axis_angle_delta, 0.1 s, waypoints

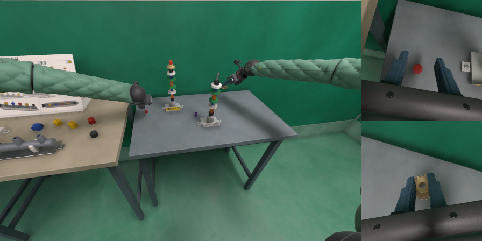R 973 -472 126, 61 37 -70, 52 -85 0, 20. L 911 74 67, 70 -5 -71, -7 -100 0, 45. Camera 147 -18 545, 76 -14 -64, -18 -98 0

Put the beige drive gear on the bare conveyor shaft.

right position: -6.8 5.0 9.6; rotation: -0.02 0.13 0.99 3.8; gripper: 0.9
left position: 0.0 0.0 0.0; rotation: 0.29 -0.26 -0.92 0.4
